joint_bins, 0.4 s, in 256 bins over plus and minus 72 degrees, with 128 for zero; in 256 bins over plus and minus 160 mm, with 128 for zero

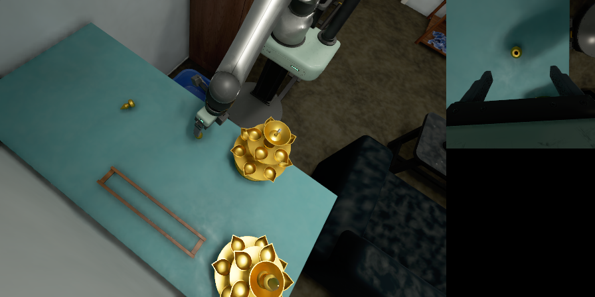R joints -1 42 3 84 -12 55 -75, 632 5 124, -1 -14 -99, -100 8 0, 96. Torso joints 481. Camera 968 186 808, -39 -12 -91, -58 80 15

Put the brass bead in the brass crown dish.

138 137 130 127 138 117 131 223 128
